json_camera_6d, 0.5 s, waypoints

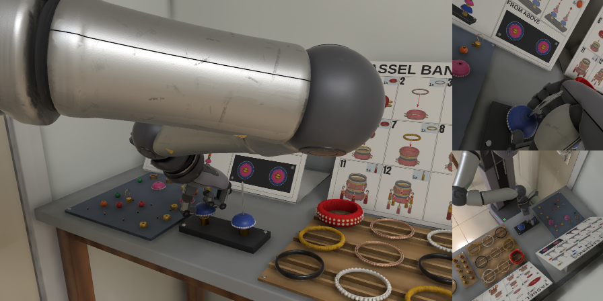R -37 107 711, -10 87 49, 85 -18 50, 20, tips 14 16 91, 14 61 92, 6 37 56, -8 35 50. Base. Camera 1143, -3 -96 -29
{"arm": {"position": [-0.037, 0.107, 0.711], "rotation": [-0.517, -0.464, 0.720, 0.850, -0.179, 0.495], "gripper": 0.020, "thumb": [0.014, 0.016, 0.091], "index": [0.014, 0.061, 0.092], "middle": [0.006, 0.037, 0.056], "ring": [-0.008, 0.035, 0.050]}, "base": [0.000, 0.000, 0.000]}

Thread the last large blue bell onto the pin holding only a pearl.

{"arm": {"position": [-0.037, 0.109, 0.712], "rotation": [-0.517, -0.465, 0.719, 0.850, -0.180, 0.495], "gripper": 0.005, "thumb": [0.014, 0.019, 0.090], "index": [0.015, 0.056, 0.090], "middle": [0.006, 0.037, 0.056], "ring": [-0.008, 0.035, 0.050]}, "base": [0.000, 0.000, 0.000]}
